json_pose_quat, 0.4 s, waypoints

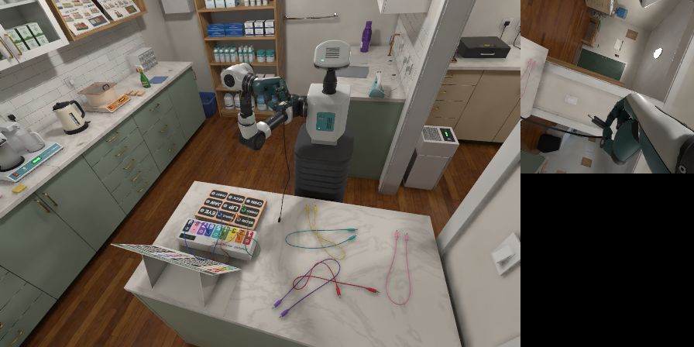R 472 -114 1492, 72 60 -33, -61 79 11, 0, tips 17 38 106, 19 53 109, 7 45 63, -10 43 56, -22 42 51. Base. Camera 1200 54 1898, -68 -27 -68, -28 95 -9
{"arm": {"position": [0.472, -0.114, 1.492], "rotation": [0.532, -0.235, 0.781, 0.227], "gripper": 0.000, "thumb": [0.017, 0.038, 0.106], "index": [0.019, 0.053, 0.109], "middle": [0.007, 0.045, 0.063], "ring": [-0.010, 0.043, 0.056], "little": [-0.022, 0.042, 0.051]}, "base": [0.000, 0.000, 0.000]}

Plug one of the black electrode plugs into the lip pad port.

{"arm": {"position": [0.481, -0.135, 1.469], "rotation": [0.528, -0.232, 0.788, 0.216], "thumb": [0.018, 0.044, 0.104], "index": [0.020, 0.047, 0.105], "ring": [-0.010, 0.044, 0.056], "little": [-0.021, 0.041, 0.051]}, "base": [0.000, 0.000, -0.001]}
